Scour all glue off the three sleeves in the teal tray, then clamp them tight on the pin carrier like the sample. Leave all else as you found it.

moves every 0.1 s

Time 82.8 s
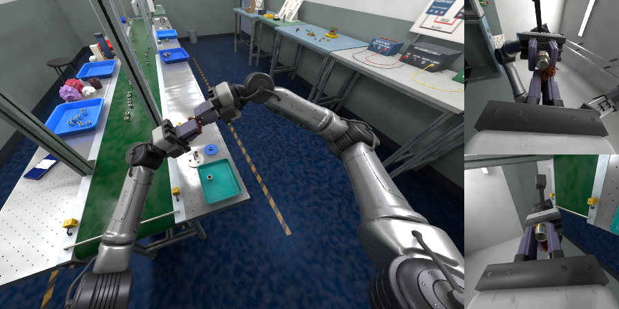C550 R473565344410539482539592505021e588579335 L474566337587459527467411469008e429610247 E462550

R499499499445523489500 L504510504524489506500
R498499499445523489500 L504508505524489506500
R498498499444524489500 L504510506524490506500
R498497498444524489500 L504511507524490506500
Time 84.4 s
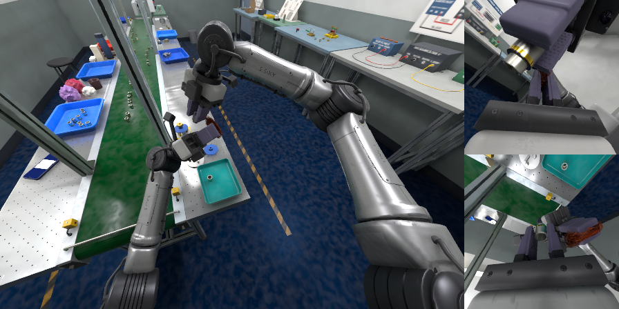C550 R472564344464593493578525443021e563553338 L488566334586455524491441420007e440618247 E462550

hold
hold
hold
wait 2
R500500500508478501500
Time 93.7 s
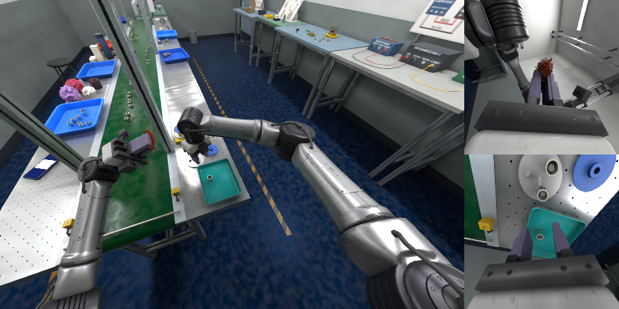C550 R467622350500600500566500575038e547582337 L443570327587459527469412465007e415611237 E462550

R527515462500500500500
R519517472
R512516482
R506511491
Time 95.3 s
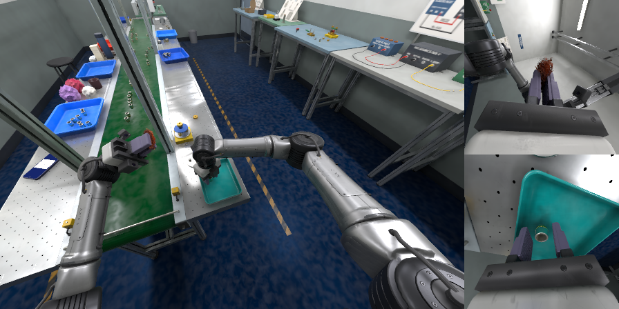C550 R474639339499600500566501575038e556592336 L443570327587459527469412465007e415611237 E462550

R500500500500500500462
hold
hold
hold
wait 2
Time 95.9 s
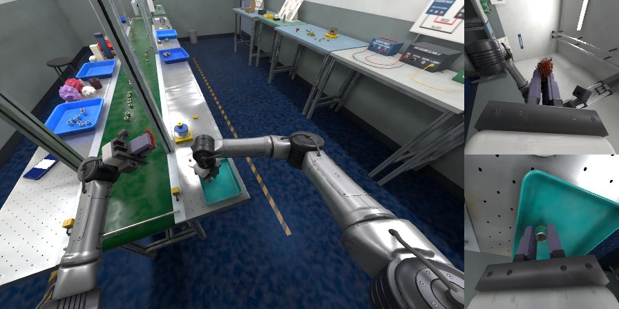C550 R474639339499600500566501575022e556592336 L443570327587459527469412465007e415611237 E462550

hold
hold
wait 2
R500488500 L510498501497501499500
R500476500 L521497503493503498500
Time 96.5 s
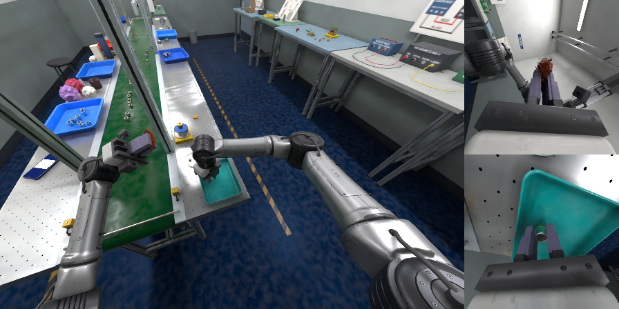C550 R474637338499600500566501575021e556591336 L445570327587459527469411466007e415611237 E462550

R501462501499500504500 L535495505489505497500
R502454503498500509500 L543494506485506497500
R504448505497500516500 L548493506484507497500
R504447506495500521500 L547493506485506497500
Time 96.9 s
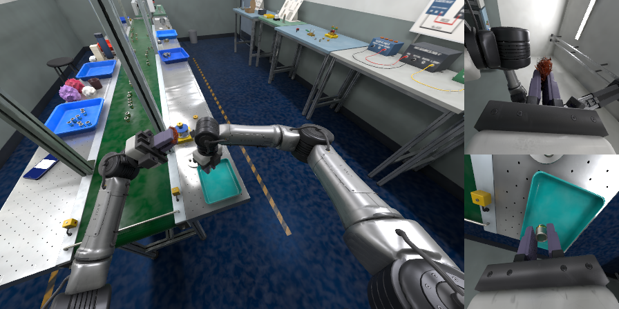C550 R475619339487599497566511575021e562585338 L461568329588461528463408487007e418612239 E462550

R505446506494500524500 L538492505490504498500
R505445506494500526500 L526493504495502499500
R505445507495500527500 L513496502
R505444507494500526500 L504498501
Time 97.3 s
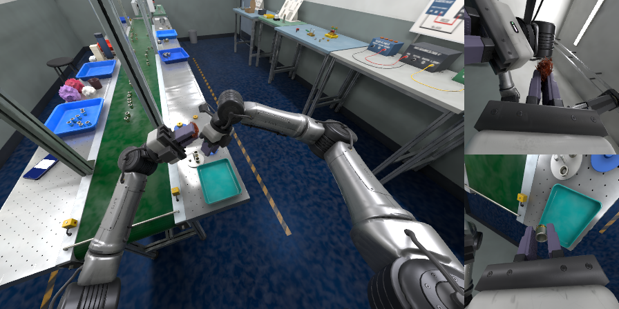C550 R477596342452587490556539573021e576581337 L473565331588461528460408498007e421611242 E462550

R505444507494500526500e526494496
R504445506494500526500 L499500500
R500449505494500527500
R494456503494500527500
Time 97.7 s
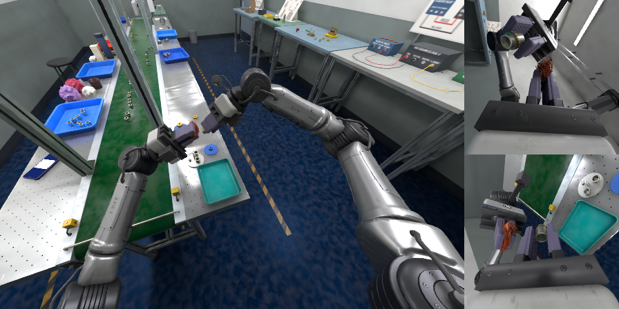C550 R478573345423562484537563568021e585580335 L473565331588461528461408498007e421610242 E462550

R486471500495500523500
R482487498496500518500
R487497498498500510500
R495500499499500504500
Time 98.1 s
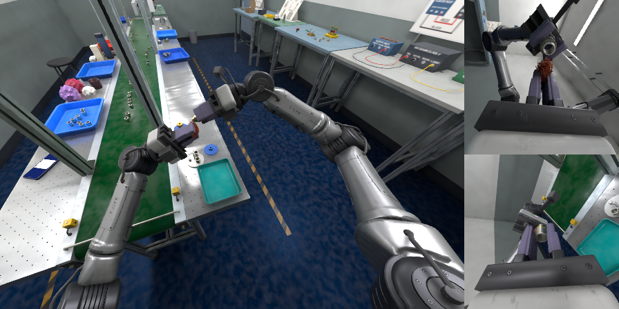C550 R473565345410539481519574565021e584585335 L473565331588461528461408498007e422610242 E462550

hold
hold
R499500499 L501500505
R498500499 L502499510500501500500
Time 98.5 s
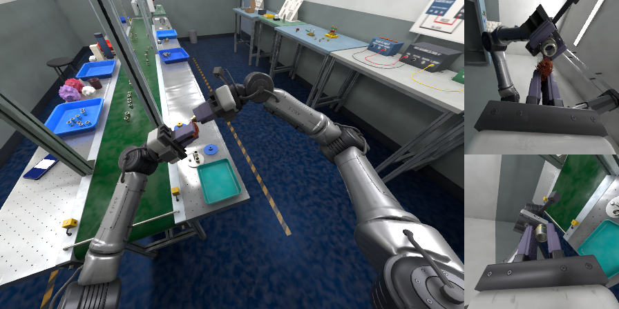C550 R473565344410538481518574564021e584585335 L473565332588461528461408498007e422610243 E462550

L502499512
R499499501497502499500 L501500511502500501500
R499500499479509495500 L500502508509495502500
R499501498460517491500 L502505505517492504500
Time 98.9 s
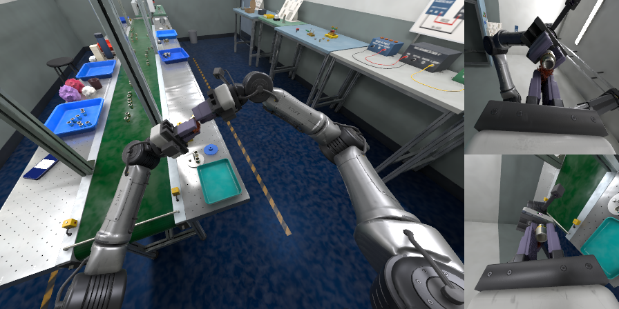C550 R472564345410539482524580554021e584585335 L474565336588461527462408492008e425608246 E462550

R500501498449521489500 L504508503522490505500
R500500498447522489500 L504507503523490505500
R500500499447523489500 L504507504523490505500
R499500498447523489500 L503507505523490505500
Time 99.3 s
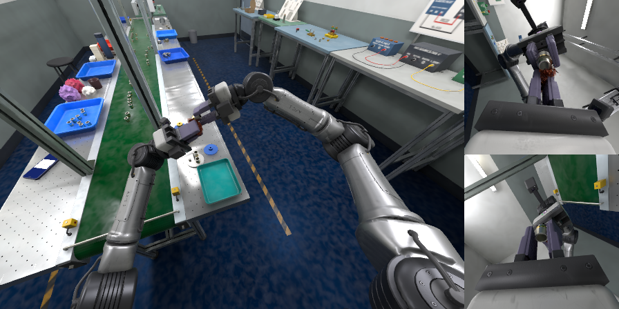C550 R473565345410540482543587477021e586582335 L475567337587458526471414457008e430611247 E462550

R498498497447522490500 L504508505523490505500
R498498497447522490500 L504509506522490506500
R498497497446523490500 L505509507522490506500
R497496496453520492500 L505508507519491506500
